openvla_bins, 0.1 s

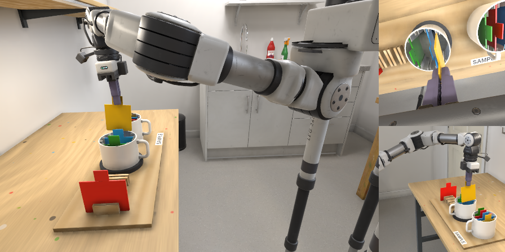R -221 -79 691, 8 92 39, -5 -39 92, 2. Base. Camera 412, -2 -92 -39

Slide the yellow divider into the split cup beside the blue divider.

128 130 129 128 128 128 0 128 128 128
